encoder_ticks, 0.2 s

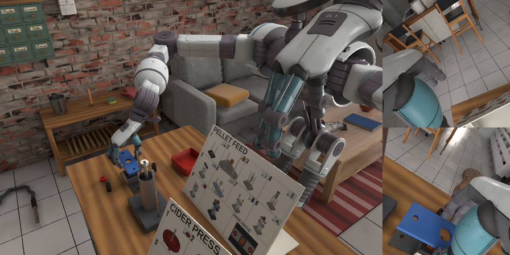R joints 116 46 -105 104 -127 59 -110, 790 -156 115, 0 1 -100, 100 4 0, 51, tips 21 22 153, 34 92 155, 9 93 154. L joints 122 67 -53 92 73 -103 28, 679 523 578, 0 0 -100, -98 -19 0, 119, tips 21 14 152, 30 -130 154, 6 -130 154. Torso joints 480. Base. Camera 989 773 793, -40 -76 -51, -87 48 -3
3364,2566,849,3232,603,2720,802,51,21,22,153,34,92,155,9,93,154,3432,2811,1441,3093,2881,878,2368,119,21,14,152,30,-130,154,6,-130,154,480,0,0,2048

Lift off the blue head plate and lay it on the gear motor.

3353,2566,847,3229,589,2714,808,36,22,39,150,33,83,153,9,84,152,3431,2812,1440,3093,2882,879,2368,119,21,14,152,30,-130,154,6,-130,154,479,0,0,2048
